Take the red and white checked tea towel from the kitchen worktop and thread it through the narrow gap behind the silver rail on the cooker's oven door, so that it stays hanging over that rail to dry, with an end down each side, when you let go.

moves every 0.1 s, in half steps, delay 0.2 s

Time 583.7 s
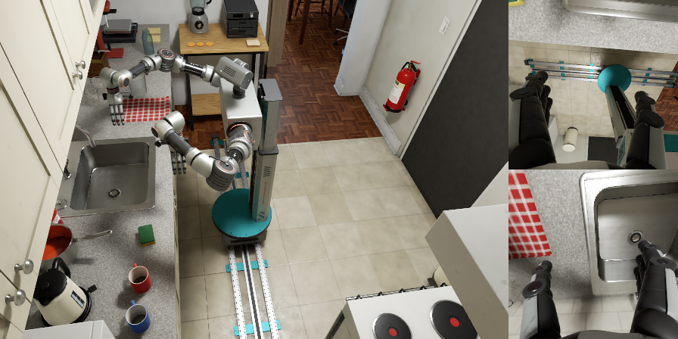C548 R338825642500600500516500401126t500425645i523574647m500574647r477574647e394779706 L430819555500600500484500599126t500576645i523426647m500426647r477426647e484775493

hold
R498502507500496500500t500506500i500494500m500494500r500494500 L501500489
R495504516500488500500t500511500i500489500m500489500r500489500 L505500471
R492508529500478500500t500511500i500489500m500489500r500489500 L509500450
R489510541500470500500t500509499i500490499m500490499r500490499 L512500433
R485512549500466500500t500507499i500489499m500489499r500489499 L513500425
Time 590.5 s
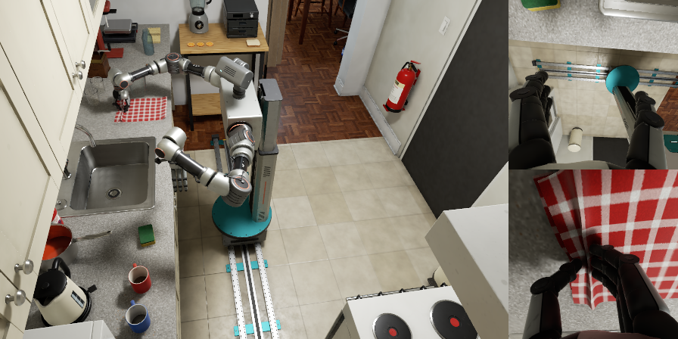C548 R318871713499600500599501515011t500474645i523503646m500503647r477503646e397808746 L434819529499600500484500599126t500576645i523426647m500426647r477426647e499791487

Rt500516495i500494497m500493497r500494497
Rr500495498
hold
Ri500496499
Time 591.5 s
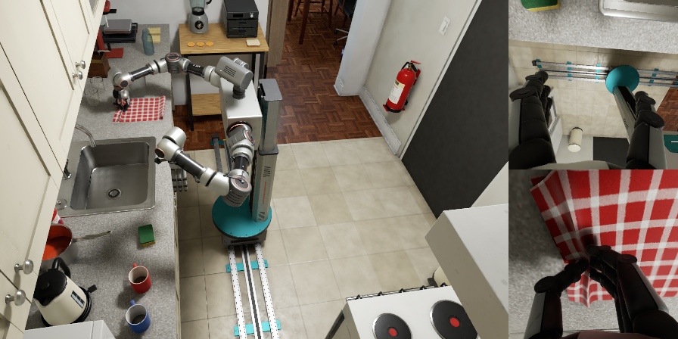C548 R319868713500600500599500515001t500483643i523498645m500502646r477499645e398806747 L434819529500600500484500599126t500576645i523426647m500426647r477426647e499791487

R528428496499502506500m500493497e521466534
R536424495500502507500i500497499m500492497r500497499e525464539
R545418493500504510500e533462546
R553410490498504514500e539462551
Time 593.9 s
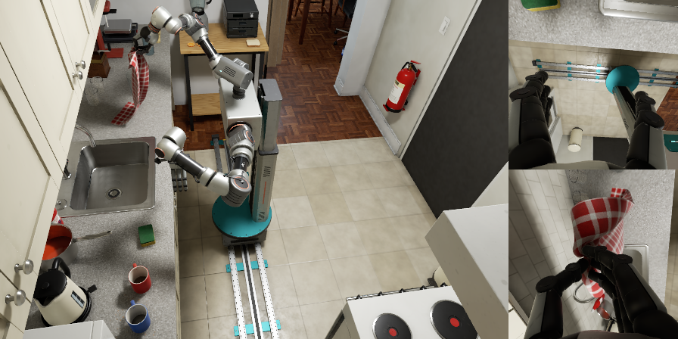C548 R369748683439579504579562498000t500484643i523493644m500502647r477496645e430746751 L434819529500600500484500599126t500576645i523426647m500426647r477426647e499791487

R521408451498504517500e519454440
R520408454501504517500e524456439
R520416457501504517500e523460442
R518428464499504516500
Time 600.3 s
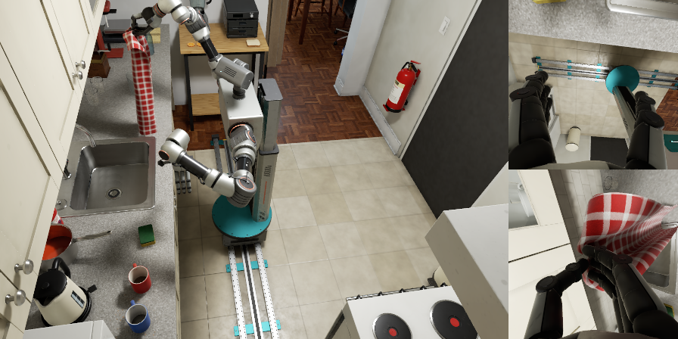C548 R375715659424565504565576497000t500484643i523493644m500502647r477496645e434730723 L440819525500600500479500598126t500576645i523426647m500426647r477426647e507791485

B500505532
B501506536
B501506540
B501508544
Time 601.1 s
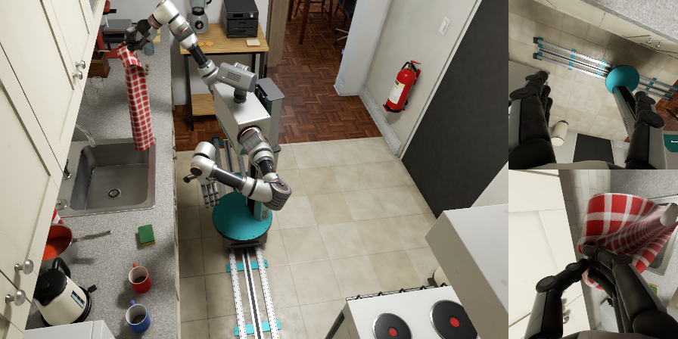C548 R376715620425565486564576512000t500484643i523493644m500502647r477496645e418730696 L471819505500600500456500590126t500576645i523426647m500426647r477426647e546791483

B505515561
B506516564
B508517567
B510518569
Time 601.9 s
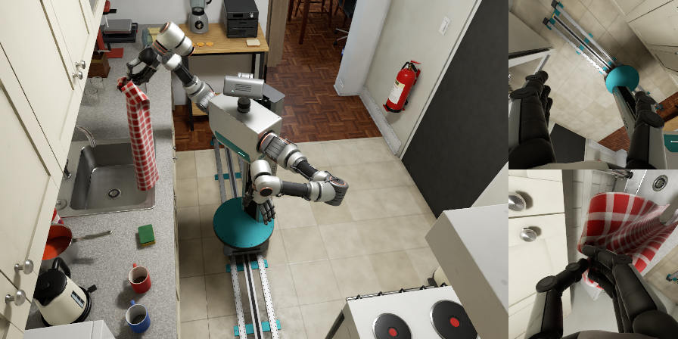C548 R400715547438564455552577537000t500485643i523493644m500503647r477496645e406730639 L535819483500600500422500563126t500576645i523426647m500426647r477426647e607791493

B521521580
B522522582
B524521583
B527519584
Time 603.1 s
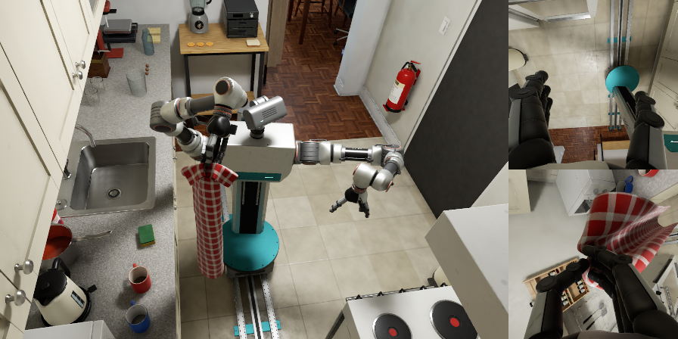C548 R492715444487564425511577563000t500485643i523493644m500503648r477496645e432730515 L633819493500600499400500490126t500576645i523426647m500426647r477426647e678791552

B534501585
B533499583
B531497582
B529495581
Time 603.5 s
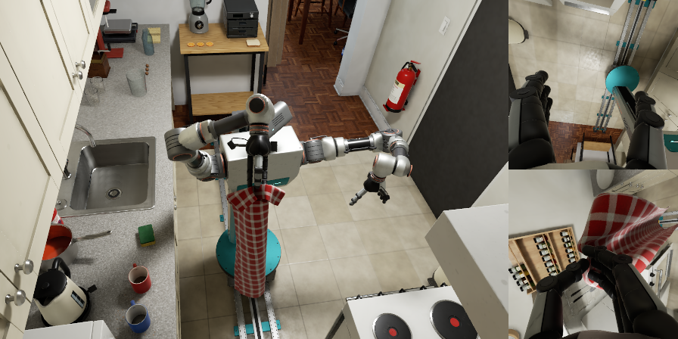C548 R524715428505564424496576564000t500485643i523493644m500503648r477496645e454730479 L650819507500600499405500468126t500576645i523426647m500426647r477426647e682791579

B527494579
B525493577
B522492575
B520491573
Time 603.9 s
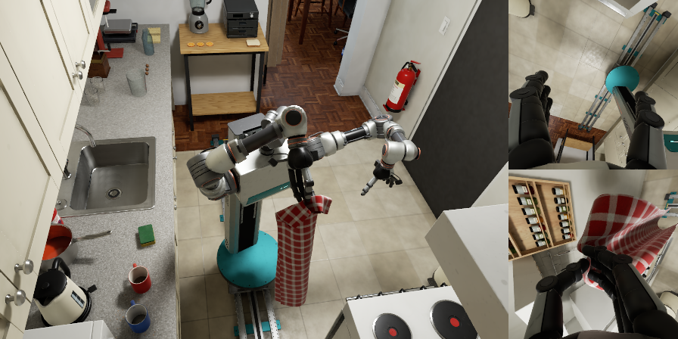C548 R559715420523564427481577561000t500485643i523493644m500503648r477496645e479730453 L662819528500600499416500446126t500576645i523426647m500426647r477426647e676791604

B518491570
B517491568
R498498501r500497498 B514490565
B512491562
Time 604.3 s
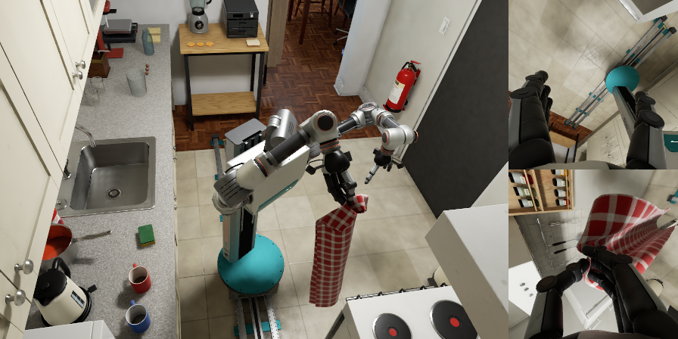C548 R588715422538564434468577556000t500485643i523493644m500503648r477496645e503730436 L666819549500600499430500429126t500576645i523426647m500426647r477426647e662791627

B511492559
B509492556
B507493552
B506494549
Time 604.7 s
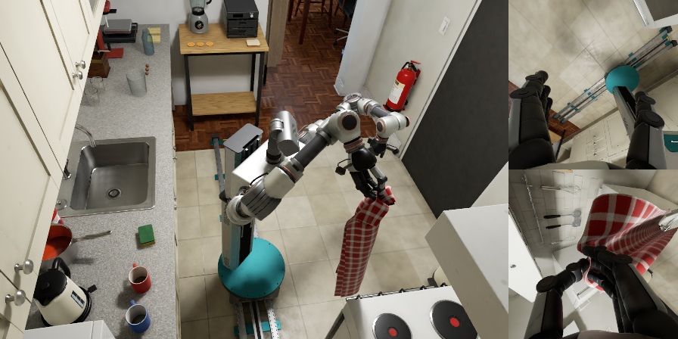C548 R611714429550564442458577549000t500485643i523493644m500503648r477496644e524730427 L663819568500600500444500417126t500576645i523426647m500426647r477426647e645791644

B505494545
B504494542
B504496538
B503497534
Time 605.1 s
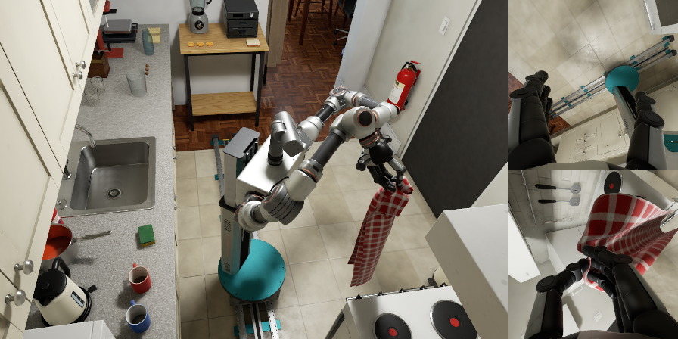C548 R625714438557564449452577543000t500485643i523493644m500503648r477495644e539730424 L658819584500600500456500410126t500576645i523426647m500426647r477426647e630791656

B501497529
B501497525
B502498521
B501499518
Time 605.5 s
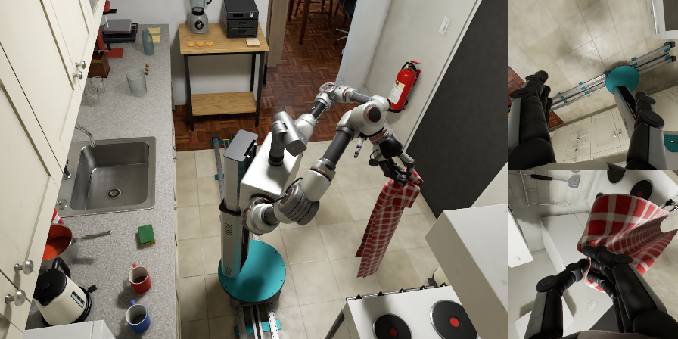C548 R634714447562564455448577537000t500485643i523493644m500503648r477495644e550730424 L652819595501600500465500406126t500576645i523426647m500426647r477426647e618791663

B500499513
B501499509
hold
hold
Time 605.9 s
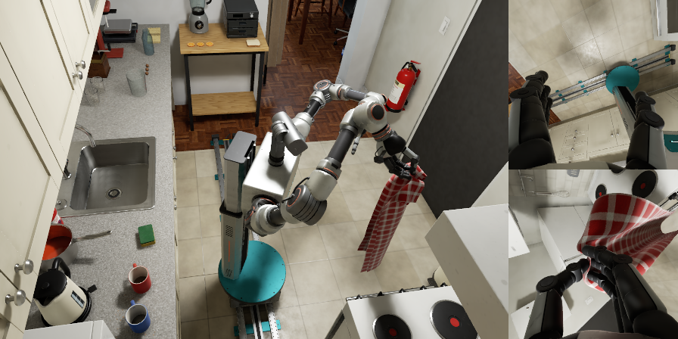C548 R638714450564564458447577536000t500485643i523493644m500503648r477495644e555730425 L651819599500600500468500405126t500576645i523426647m500426647r477426647e613791666

hold
hold
hold
hold
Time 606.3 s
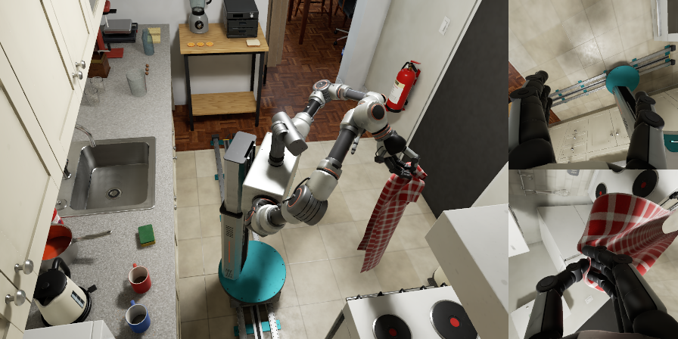C548 R638714450564564458447577536000t500485643i523493644m500503648r477495644e555730424 L650819599500600500469500405126t500576645i523426647m500426647r477426647e613791666

hold
hold
R513512500500506500500
R528526501500512500500
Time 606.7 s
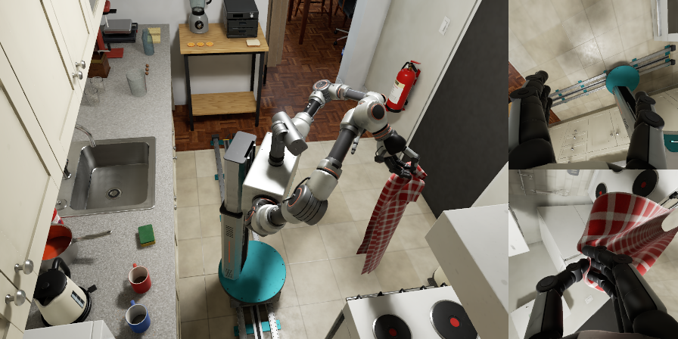C548 R638714450564564458447577536000t500485643i523493644m500503648r477495644e555730425 L650819599500600500469500405126t500576645i523426647m500426647r477426647e613791666

R548544501500518500500
R563558500500524500500
R571568501500528500500e541504534
R576572500500530500500e538500546
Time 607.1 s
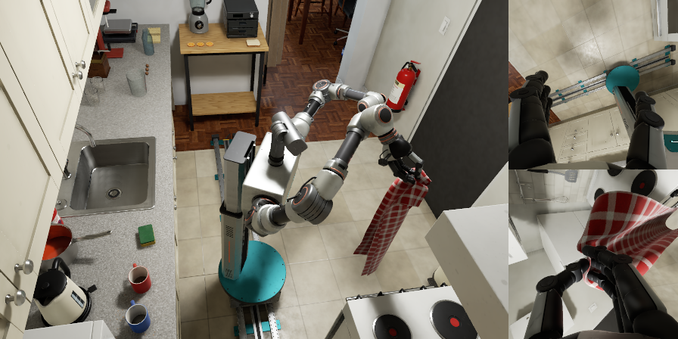C548 R647723450558564450452577543000t500485643i523493644m500503648r477495644e562731427 L650819599500600500469500405126t500576645i523426647m500426647r477426647e613791666

R574570501499530498500e552510548
R573570499500530500500e557514554
R577572489500530500500e556516556
R576566477499528498500e559528548
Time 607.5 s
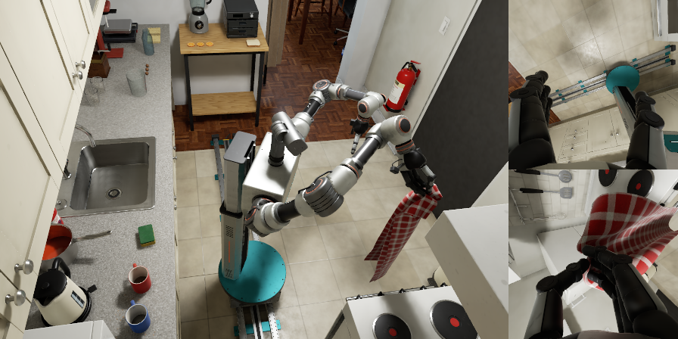C548 R663739449544565438462576553000t500485643i523493644m500503648r477495644e573733438 L650819599501600500469500405126t500576645i523426647m500426647r477426647e613791666

R562552460499522498500e554534524
R550538441500516500500e542536503
R535522425499508498500e524526482
R523512419499504498500e510518470
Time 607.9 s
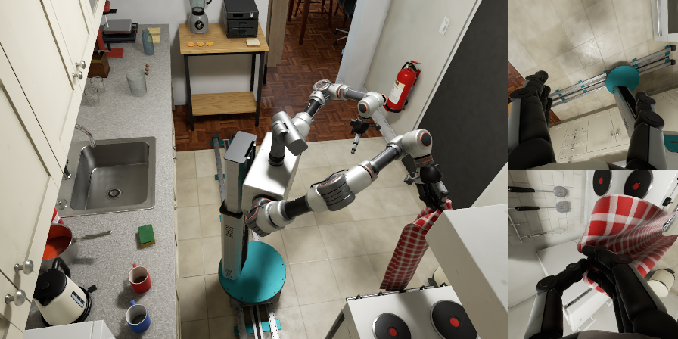C548 R677751441532565431472576558000t500485643i523493644m500503648r477495644e585740445 L651819599500600500469500405126t500576645i523426647m500426647r477426647e613791666

R515504415e502514463
R513500415e499512463
R514502416e499514466
R513508422
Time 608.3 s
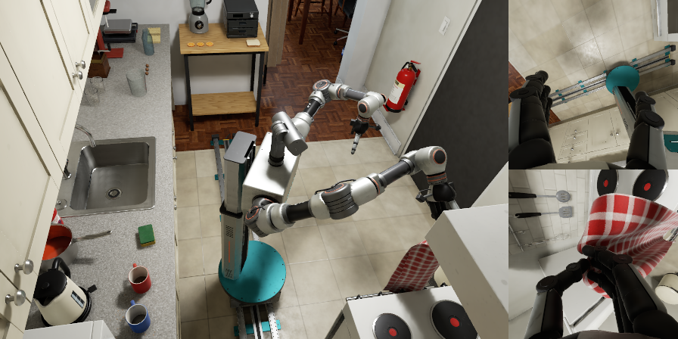C548 R682753420531565430473576559000t500485643i523493644m500503648r477495644e586744438 L650819599500600500469500405126t500576645i523426647m500426647r477426647e613791666

R508524445
R503544475
R498554501
R496554518
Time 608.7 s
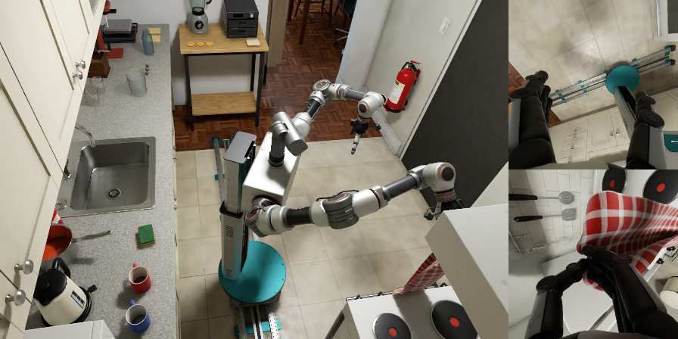C548 R684759410531564430473576559000t500485643i523493644m500503648r477495644e586747430 L650819599500600500469500405126t500576645i523426647m500426647r477426647e613791666

R496554524
R497558522
R497568522
R497576525
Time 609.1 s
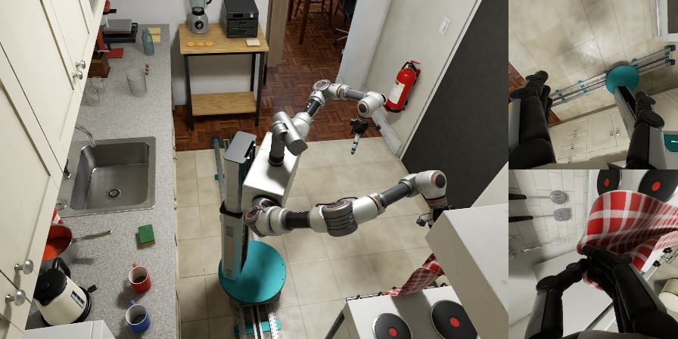C548 R683771414532564430474577558000t500485643i523493644m500503648r477495644e585749425 L650819599500600500469500405126t500576645i523426647m500426647r477426647e613791666

R495580526
R495582526
R497580525e511518491
R497574522e512516496
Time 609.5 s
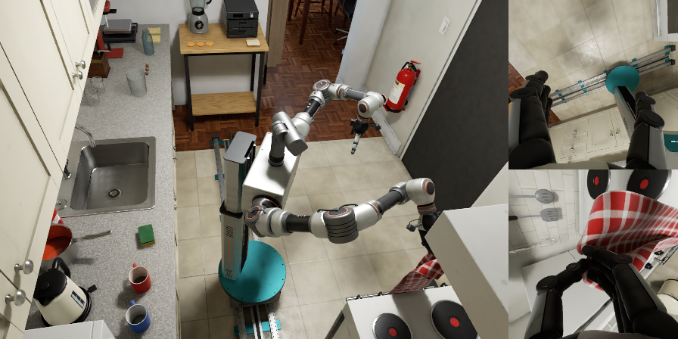C548 R682791421532564430474577558000t500485643i523493644m500503648r477495644e587754422 L650819599500600500469500405126t500576645i523426647m500426647r477426647e613791666

R496558518e510516497
R497540512e509512498
R498520507
R500506503
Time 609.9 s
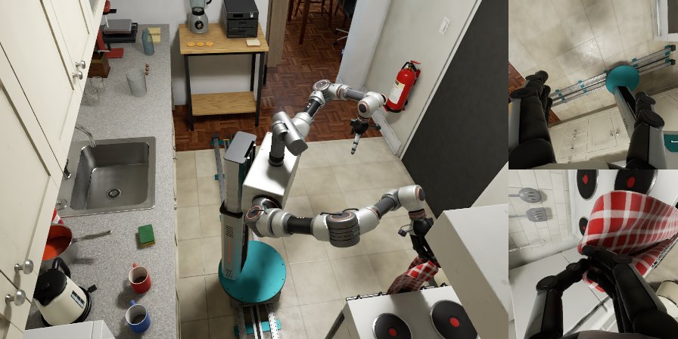C548 R681802424532564430474577558000t500485643i523493644m500503648r477495644e589757421 L650819599500600500469500405126t500576645i523426647m500426647r477426647e613791666

hold
hold
hold
hold
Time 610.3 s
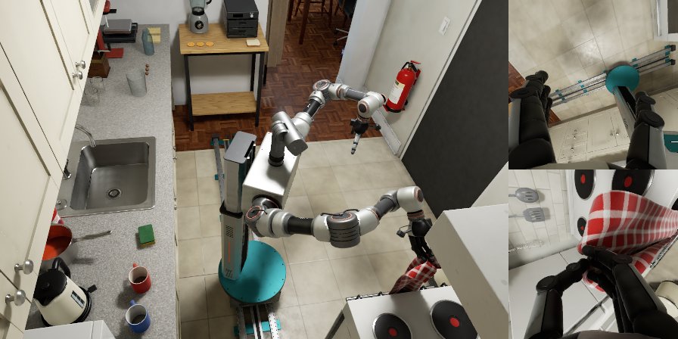C548 R681802424531564430474577558000t500485643i523493644m500503648r477495644e590757421 L650819599500600500469500405126t500576645i523426647m500426647r477426647e613791666

hold
R500498500
hold
hold
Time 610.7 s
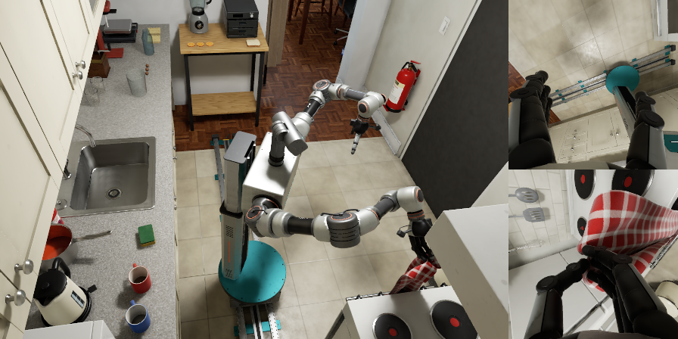C548 R681802424531564430474577559000t500485643i523493644m500503648r477495644e590757421 L650819599500600500469500405126t500576645i523426647m500426647r477426647e613791666

hold
hold
hold
hold
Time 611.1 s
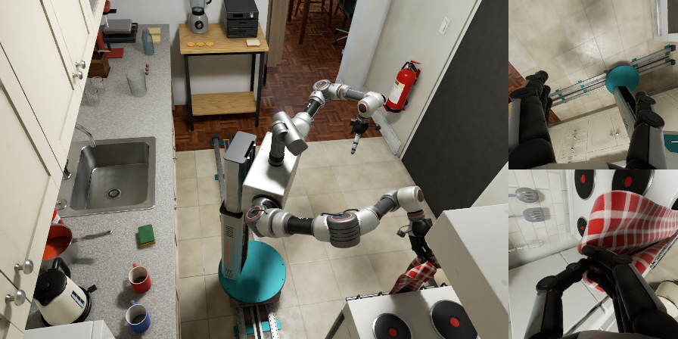C548 R682802424531564430474577558000t500485643i523493644m500503648r477495644e590757421 L650819599500600500469500405126t500576645i523426647m500426647r477426647e613791666

hold
hold
hold
hold
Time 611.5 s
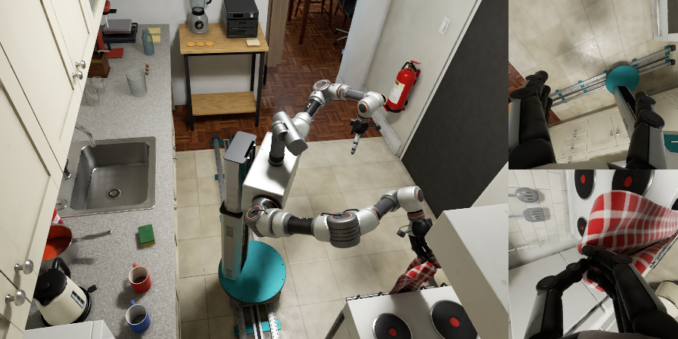C548 R682802424531564430474577558000t500485643i523493644m500503648r477495644e590757421 L650819599500600500469500405126t500576645i523426647m500426647r477426647e613791666

hold
hold
hold
R499518506
R499538511
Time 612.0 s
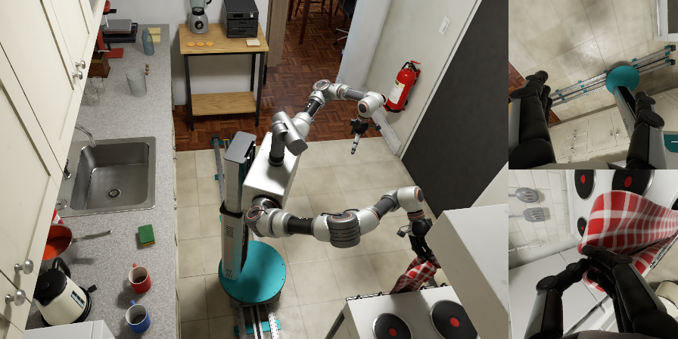C548 R682802424531564430474577558000t500485643i523493644m500503648r477495644e590757421 L650819599500600500469500405126t500576645i523426647m500426647r477426647e613791666

R498562517
R497582522
R497594525e525532506
R496600528e527534509
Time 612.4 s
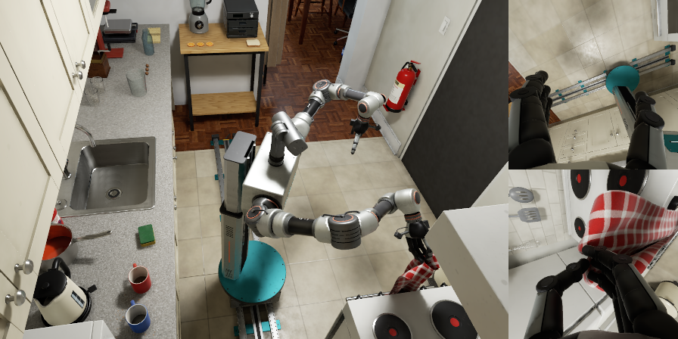C548 R681815428531564430474577558000t500485643i523493644m500503648r477495644e593762420 L650819599500600500469500405126t500576645i523426647m500426647r477426647e613791666

R496600531e530542510
R494598535e533546513
R493594546500496500500e532542518
R491584557502492499500e531536527
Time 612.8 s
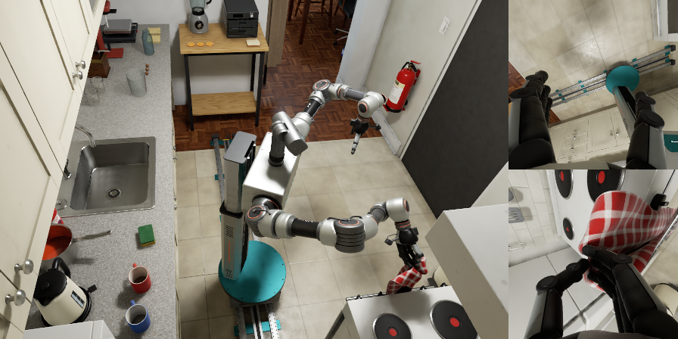C548 R680837435531564430474577558000t500485643i523493644m500503648r477495644e600771423 L650819599500600500469500405126t500576645i523426647m500426647r477426647e613791666

R488570573503490500500
R485558585501486502500
R484550591500484500500
R484546593500484500500
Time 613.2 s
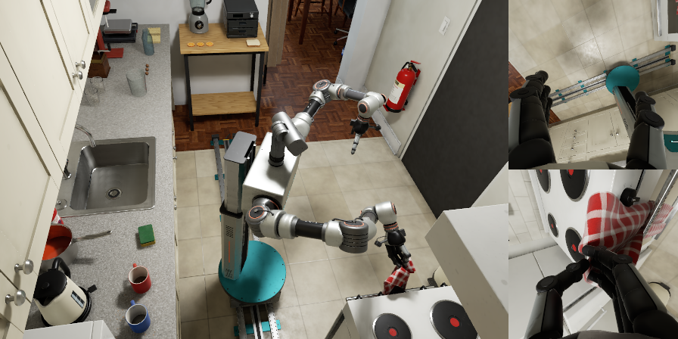C548 R678853450537564433469576557000t500485643i523493644m500503648r477495644e606778430 L650819599500600500469500405126t500576645i523426647m500426647r477426647e613791666

R484550591503484500500
R485558585503482500500
R486566577503484500500e523538546
R487574571504484502500e521542547
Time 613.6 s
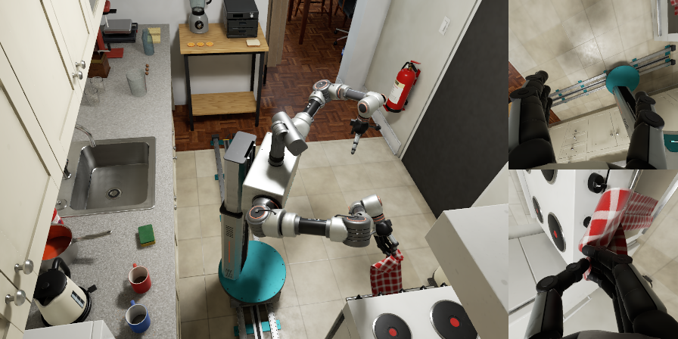C548 R675863468544565438463576553000t500485643i523493644m500503648r477495644e612785440 L650819599500600500469500405126t500576645i523426647m500426647r477426647e613791666

R489580564502484503500
R490586556502484503500
R493594546504484502500e513584513
R494598535504484502500e506608495 Le502500499
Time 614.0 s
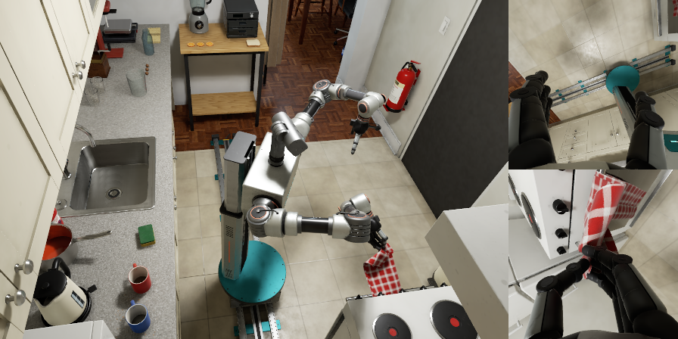C548 R672880483550566444456575550000t500485643i523493644m500503648r477495644e616796450 L650819599500600500469500405126t500576645i523426647m500426647r477426647e613791666

R496600524505484504500e499612486
R497604512505484504500e490610480
R498606504504484502500e484608482
R499604496504486502500e477602480
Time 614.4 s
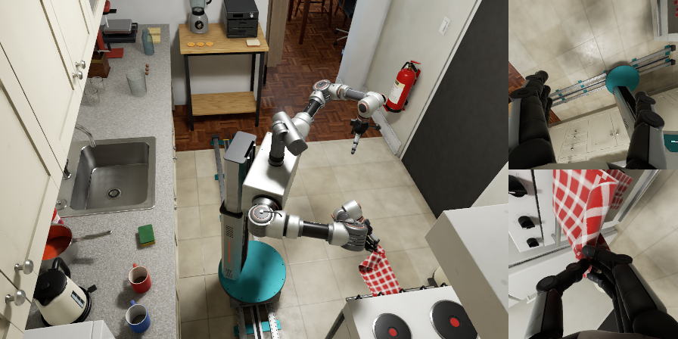C548 R671902490554569452448572546000t500486643i523493644m500503648r477495644e616820448 L650819599500600500469500405126t500576645i523426647m500426647r477426647e613791666

R502604483504490505500e469602476
R505602474504492505500e463598475
R505598461505494504500e460588475
R506594452505496504500e456580473
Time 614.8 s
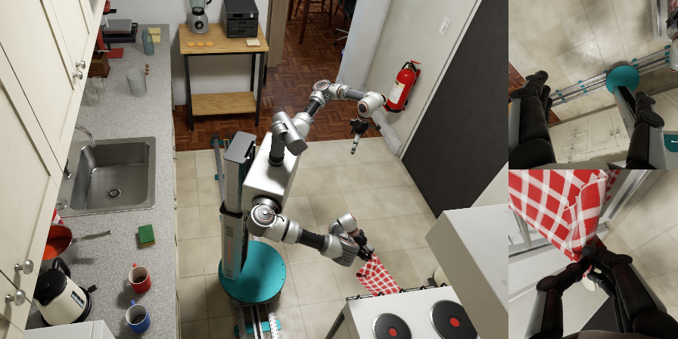C548 R672925489555572458442569544000t500486643i523493644m500503648r477495644e610842445 L650819599500600500469500405126t500576645i523426647m500426647r477426647e613791666

R509590443e460566478
R510586437502498503500e461558482
R510576434e461552482
R510566437504500502500
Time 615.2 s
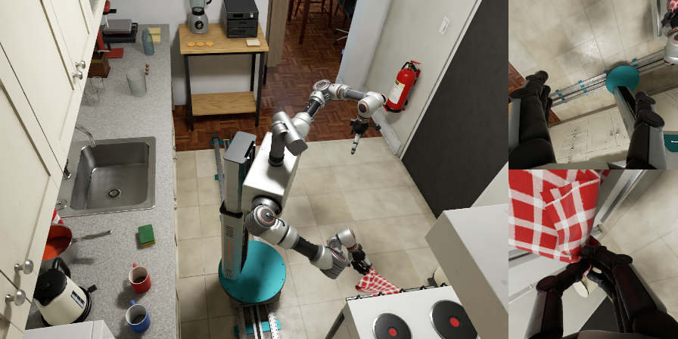C548 R673945479554575461440566544000t500486643i523493644m500503648r477495644e602857441 L650819599500600500469500405126t500576645i523426647m500426647r477426647e613791666

R508550448
R506532465
R503516480
hold
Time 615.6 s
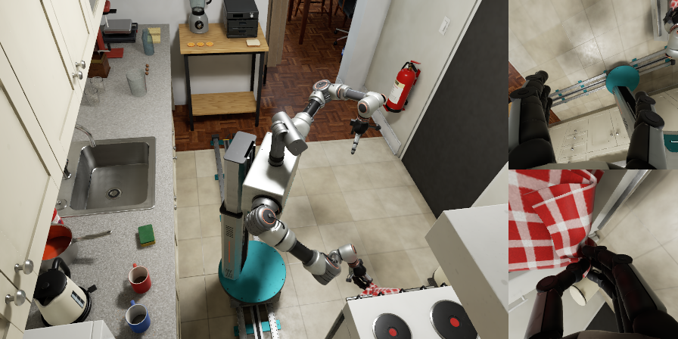C548 R675958467552576462438565545000t500486643i523493644m500503648r477495644e597864440 L650819599500600500469500405126t500576645i523426647m500426647r477426647e613791666

hold
hold
hold
R500500500t500508497i500501500m500491495r500499499
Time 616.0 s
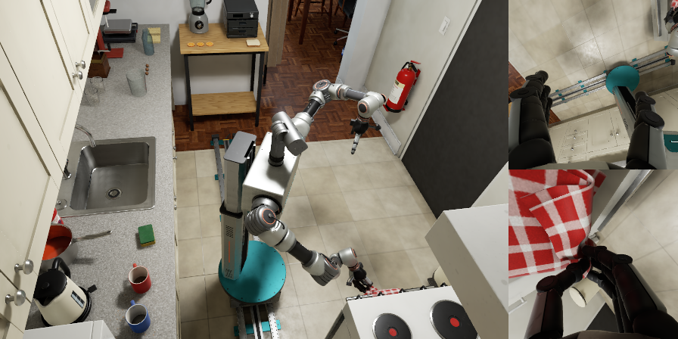C548 R675959466553576462439565545000t500486643i523493644m500503648r477495644e597864439 L650819599500600500469500405126t500576645i523426647m500426647r477426647e613791666

Rt500502499i500511502m500500497r500509501
Rt500494502i500522503m500513499r500522503
Rt500489502i500523502m500516499r500520502
Ri500520501m500518500r500520501
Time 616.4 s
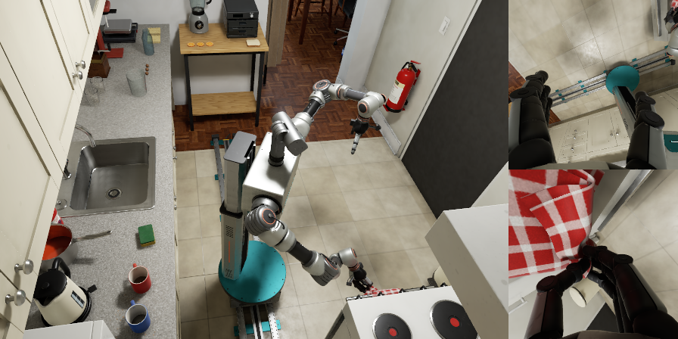C548 R675959466553576462439565545001t500486643i523499645m500505647r477499644e597864439 L650819599500600500469500405126t500576645i523426647m500426647r477426647e613791666

Rt500493501m500511500
hold
Ri500503500
R498496504t500496500i500505500m500504500r500505500
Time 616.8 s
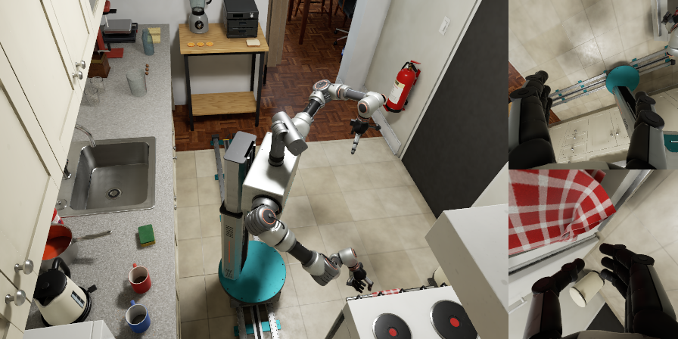C548 R675959466553576463439565545028t500476645i523521646m500522647r477521646e597864439 L650819599500600500469500405126t500576645i523426647m500426647r477426647e613791666

R491486515t500490500i500510500m500509500r500510500
R481472527t500485500i500515500m500514500r500514500
R472458542t500482500i500517500m500517500r500517500
R467448553t500481500i500518500m500518500r500518500
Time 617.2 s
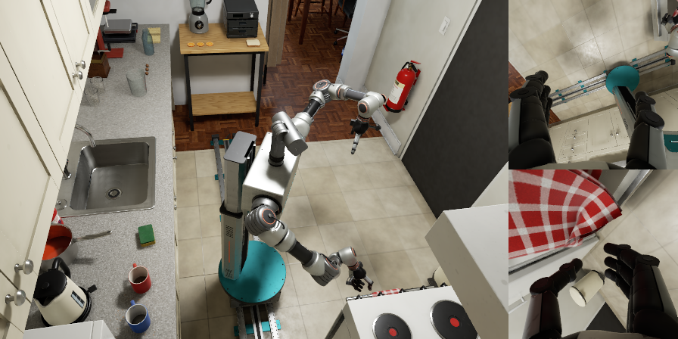C548 R674957468553576463439565545040t500471645i523528646m500528647r477529646e597863438 L650819599500600500469500405126t500576645i523426647m500426647r477426647e613791666

R464442558t500480500i500519500m500519500r500519500
R464442558498500501500t500480500i500519500m500519500r500519500
R466444557t500482500i500518500m500519500r500518500e517480509
R469450552t500479500i500518500m500514500r500514501
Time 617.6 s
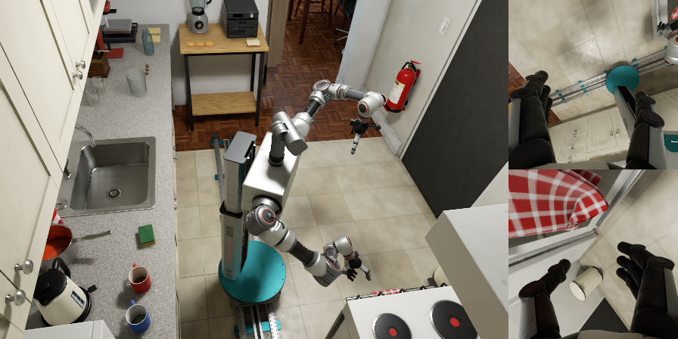C548 R665944481553576463438564545089t500446645i523553647m500553647r477554647e599859436 L650819599500600500469500405126t500576645i523426647m500426647r477426647e613791666

R478464540t500485500i500515499m500511500r500511500
R486478524m500510499r500509499
R493490510t500495499r500506499
Rr500504500
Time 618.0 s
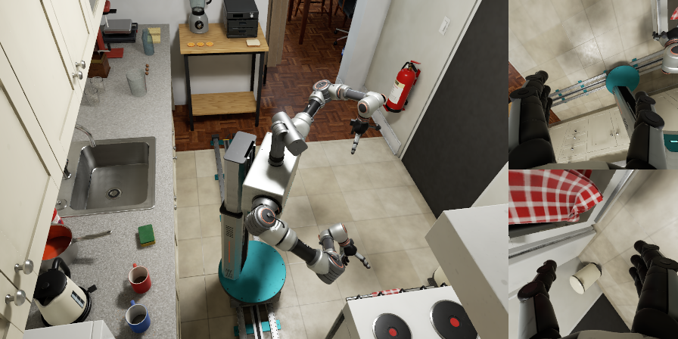C548 R660936489553576463438564545123t500428646i523572646m500569647r477569647e601856438 L650819599500600500469500405126t500576645i523426647m500426647r477426647e613791666

hold
Ri500500501
hold
hold
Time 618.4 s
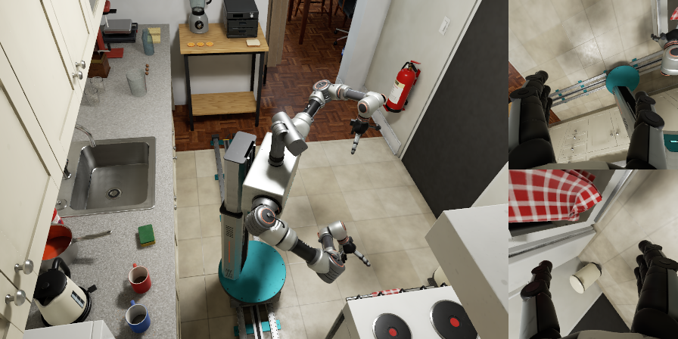C548 R660935490552576462438564545126t500425645i523574646m500574646r477575647e602856439 L650819599500600500469500405126t500576645i523426647m500426647r477426647e613791666

hold
hold
hold
hold
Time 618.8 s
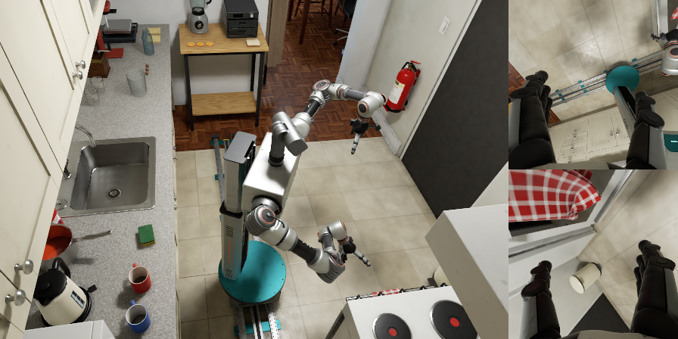C548 R660935490552576462438564545126t500424645i523574647m500574646r477574647e602856439 L650819599500600500469500405126t500576645i523426647m500426647r477426647e613791666

hold
hold
hold
hold
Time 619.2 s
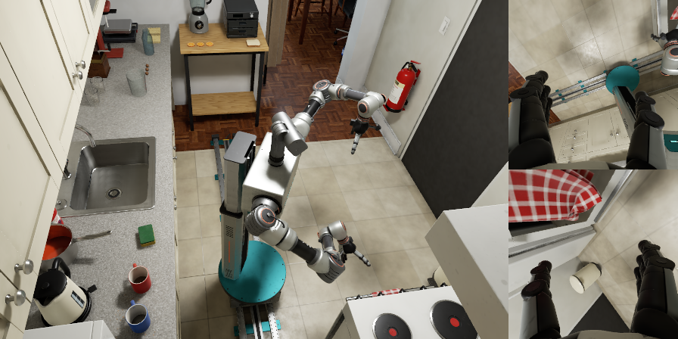C548 R660935490552576462438564545126t500424645i523574647m500574646r477574647e602856439 L650819599500600500469500405126t500576645i523426647m500426647r477426647e613791666

hold
hold
hold
hold
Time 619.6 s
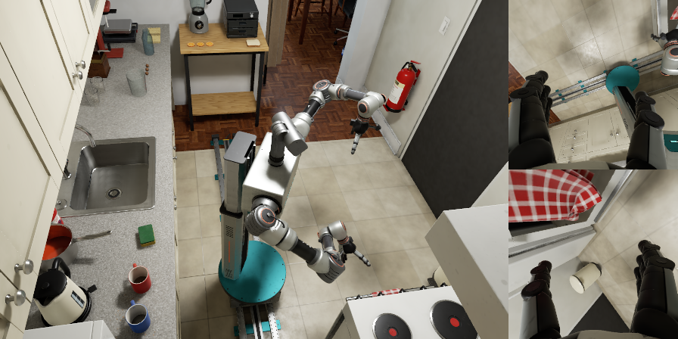C548 R660935490552576462438564545126t500424645i523574647m500574646r477574647e602856439 L650819599500600500469500405126t500576645i523426647m500426647r477426647e613791666

hold
hold
hold
hold
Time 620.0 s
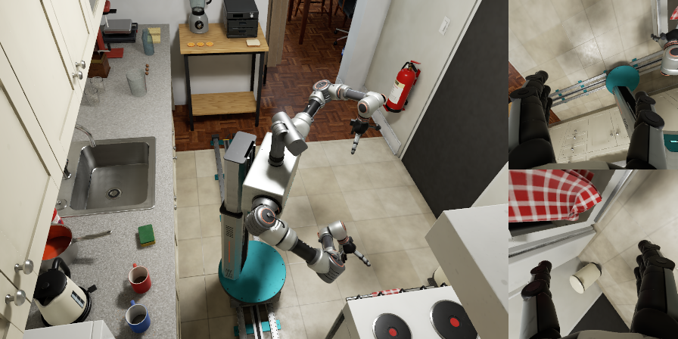C548 R660935490552576462438564545126t500424645i523574647m500574646r477574647e602856439 L650819599500600500469500405126t500576645i523426647m500426647r477426647e613791666

done
